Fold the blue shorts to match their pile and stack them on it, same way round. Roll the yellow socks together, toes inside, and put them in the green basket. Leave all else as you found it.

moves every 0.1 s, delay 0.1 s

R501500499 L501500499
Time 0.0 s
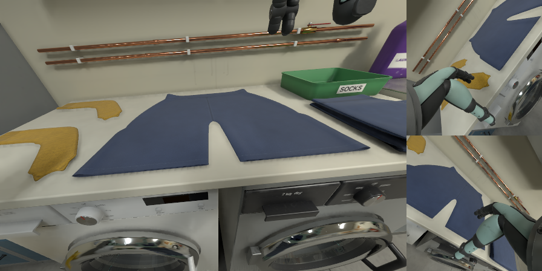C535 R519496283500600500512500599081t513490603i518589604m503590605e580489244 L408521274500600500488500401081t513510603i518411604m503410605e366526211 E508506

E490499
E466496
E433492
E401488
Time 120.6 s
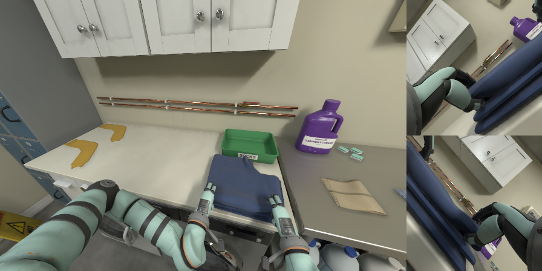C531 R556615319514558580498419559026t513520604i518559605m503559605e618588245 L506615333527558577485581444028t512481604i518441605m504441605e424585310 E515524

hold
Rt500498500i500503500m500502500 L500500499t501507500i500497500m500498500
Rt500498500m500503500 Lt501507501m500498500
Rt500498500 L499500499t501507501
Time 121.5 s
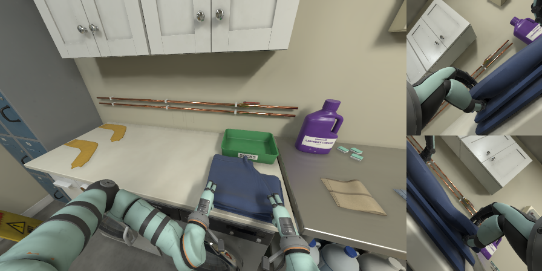C531 R556614319514558580498419559036t512515604i518564605m503564605e618588245 L506614333527558577485581444036t513484604i518436605m503436605e424585310 E515524

R499500493t500497500i500502500m500502500 L498500493t500511500i500498500m500498500e500500500
R498499491 L497501491
R497499489t500497500i500502500m500502500 L496501489t499511500i500498500m500498500
R497500488 L496501488t499511500
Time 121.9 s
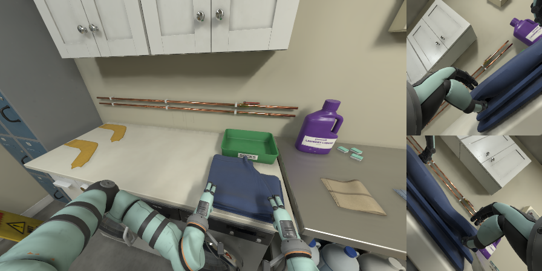C531 R555614315514558580498419559041t512512604i518566605m503566605e618589244 L505614329527559576485581443044t514490605i518434605m503434605e423587310 E515524

R497500488i500502500m500502500 L496500489t499505500i500498500m500498500
R497500488i500502500 L496499488t500497500
R498499488t500498500i500502500m500502500 L495500487t500495500i500498500m500498500
R498498488 L496499488t500495500
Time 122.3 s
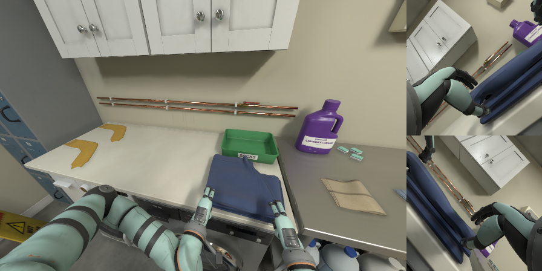C531 R554614311514558580498419559044t512511604i518567605m503568605e619591242 L503614325527558576485581443049t513494604i518433605m503432605e422590307 E515524

R498498488499500500500i500502500 L496498489499500500500t500498500i500498500e498502498
R498498487 L495497489m500499500e498501499
R498497487499500500500t500499500m500502500 L494497488499500500500i500498500m500499500
R498496487498500500500i500501500e502499497 L494496488499500500500e494509493
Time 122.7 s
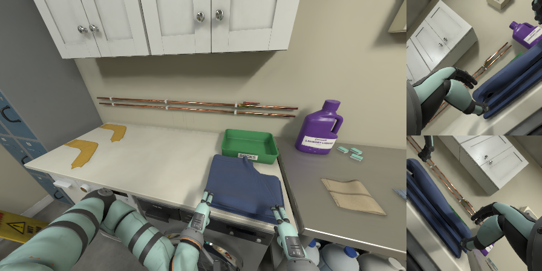C531 R553613306514559580498420560047t512510604i518569605m503569605e619592239 L501613320527559576484580442048t513491604i518431605m503431605e420592306 E515524

R499495487t501498500i500501500e502498497 L494495488499500500500t500501500m500499500e492511491
R499496488e502500496 L495496489499500500500m500499500
R499497490499500501500 L496497491
R500498494 L498498495
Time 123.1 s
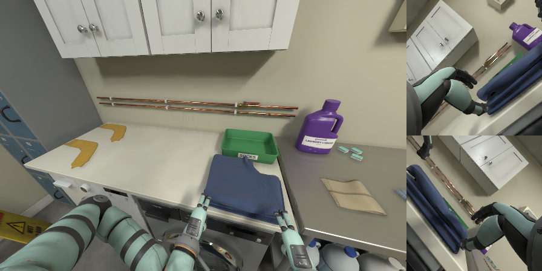C531 R553611300513561578498421561050t513508604i518570605m503570605e620591238 L499611315527561574484579441049t513492604i518430605m503430605e418595303 E515524

R500499498
hold
hold
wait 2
Re499505496
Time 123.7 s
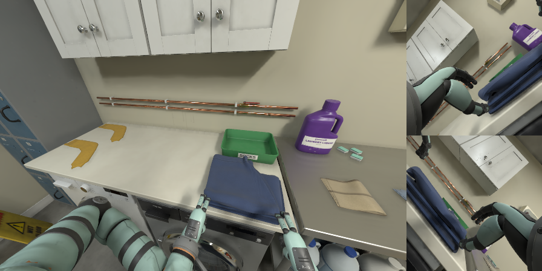C531 R553610300513561578499421562050t513508604i518570605m503570605e620591237 L499611315527561575484579441050t513492604i518430605m503430605e418595303 E515524

Re498512487
Re496517480 L499500499
R496500499500499500500e493523475 L499499499
R489499503497498502500e475550454 L500496501499500501500
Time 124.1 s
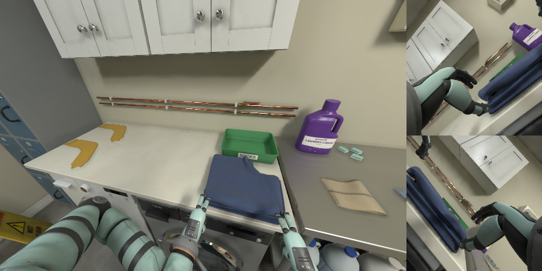C531 R553610300513561578499422562050t513508604i518570605m503570605e619599229 L499611315527561575484579441050t513492604i518430605m503430605e418595303 E515524

R498494507495499501500e452569430 L501491504497500502500
R510489509495501500500e427569429 L500488506497500502500
R514488510495502500500t500501500e402560449 L500486508497500501500
R513489511495503500500m501499500e382545473 L499486509497500501500t500499500
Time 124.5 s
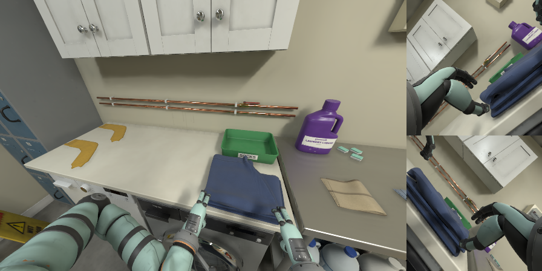C531 R554607304512569571500428570050t513508604i518570605m503570605e588628203 L499606318525565572482576437050t513492604i518430605m503430605e417591306 E515524

R508490511495502501500e403525501 L501488507495501502500e493507493
R504490512494501501500e458508524 L502488507495501502500e487552459
R504490513493500501500i500499500e497501536 L500487510497500502500i500501500m500501500e496581431
R505487518491499501500e512496549 L495482516498500504500e515572431
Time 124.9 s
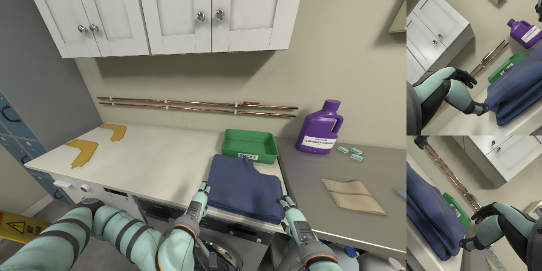C531 R557604309512575565502435576049t513509604i518570605m504570605e565634210 L500601320524571566480571432049t513491604i518430605m503430605e415609290 E515524

R506484525488499502500e518490563 L493479522497501507500e523538465
R506482533487498502500e525481568 L492478525495502509500e518504503
R505483539488497501500e532473564 L491478526494503511500
R504484541489496500500e528468558 L489479527494504512500
